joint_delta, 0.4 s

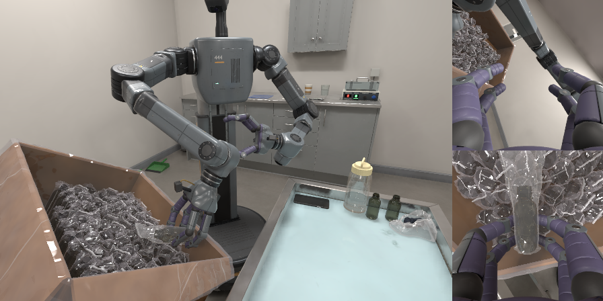R joints 78 40 -103 73 -124 85 31, 677 -349 149, 9 -56 -82, -98 -18 1, 28, tips 22 -25 176, 22 21 175, -22 22 175, -22 -24 175. L joints 18 36 -56 99 -27 52 -139, 467 -124 371, -9 -96 26, -37 27 89, 90, tips 22 54 176, 22 -55 176, -22 -55 176, -22 55 176. Torso joints 712. Camera 1244 -386 619, -89 29 -36, 32 95 -3

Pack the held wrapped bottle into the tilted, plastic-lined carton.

R486498497486494481500485t500510497i500486495m500486495r500515495 L500500500500500500500499t500501500m500500500r500500500
